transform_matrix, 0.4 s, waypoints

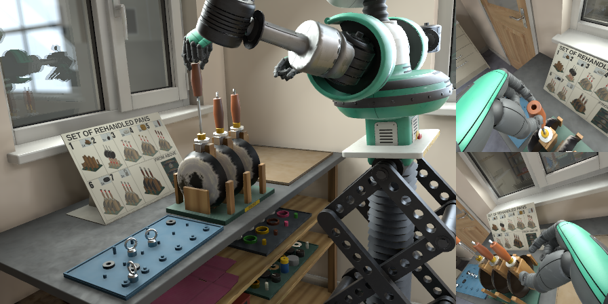R 389 -182 383, 1 88 -47, 100 -2 0, 21, tips 14 22 125, 15 72 126, 6 43 74, -10 40 66, -22 39 59. L 468 206 443, 37 -20 -91, -45 -89 2, 11, tips 15 -29 124, 15 -64 125, 6 -45 63, -11 -43 56, -22 -42 51. Base. Camera -275 1145 490, 55 -80 -25, -83 -56 -6
right matrix: 0.006 1.000 0.015 0.389 0.474 -0.016 0.881 -0.182 0.881 0.002 -0.474 0.383; gripper: 0.021; thumb: 0.014 0.022 0.125; index: 0.015 0.072 0.126; middle: 0.006 0.043 0.074; ring: -0.010 0.040 0.066; little: -0.022 0.039 0.059
left matrix: 0.813 -0.447 0.373 0.468 -0.398 -0.895 -0.204 0.206 0.425 0.018 -0.905 0.443; gripper: 0.011; thumb: 0.015 -0.029 0.124; index: 0.015 -0.064 0.125; middle: 0.006 -0.045 0.063; ring: -0.011 -0.043 0.056; little: -0.022 -0.042 0.051
base: 0.000 0.000 0.000

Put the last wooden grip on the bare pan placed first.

right matrix: 0.006 1.000 0.015 0.389 0.474 -0.016 0.881 -0.183 0.881 0.002 -0.474 0.383; little: -0.021 0.040 0.059
left matrix: 0.813 -0.447 0.373 0.467 -0.398 -0.895 -0.203 0.206 0.425 0.017 -0.905 0.435; gripper: 0.000; thumb: 0.016 -0.047 0.119; index: 0.018 -0.047 0.119; little: -0.022 -0.042 0.050
